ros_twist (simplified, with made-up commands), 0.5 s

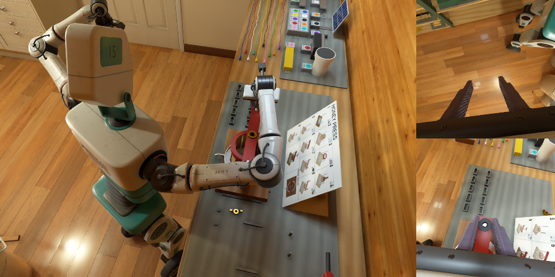R 569 -222 290, 42 27 -87, 55 -84 0, 30. L 321 410 320, 0 0 -100, -90 -43 0, 62. Base. Camera -183 -627 1178, 43 40 -81, 68 -74 0

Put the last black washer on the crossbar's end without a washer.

right_twist: {linear: {x: 0.001, y: 0.000, z: -0.039}, angular: {x: 0.00, y: 0.00, z: 0.00}}
right_gripper: {position: 0.044}
left_twist: {linear: {x: 0.000, y: 0.000, z: 0.000}, angular: {x: 0.00, y: 0.00, z: 0.00}}
left_gripper: {position: 0.062}
cmd_vel: {linear: {x: 0.000, y: 0.000}, angular: {z: 0.000}}
